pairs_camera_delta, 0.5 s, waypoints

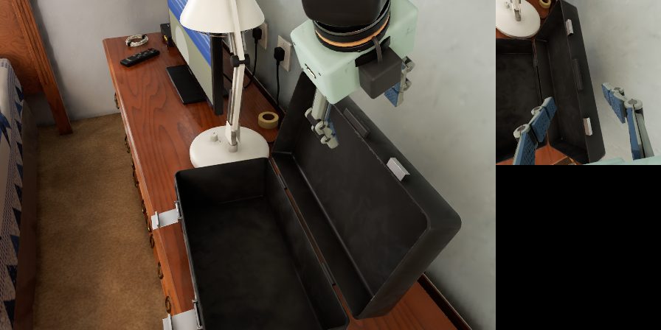R 146 -66 494, 31 32 89, 83 -56 -9, 85. Camera 1421, 2 -76 -64

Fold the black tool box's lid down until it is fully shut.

position x=+14 y=+1 z=+47 rotation rx=+1.4 ry=+1.1 rz=+3.6
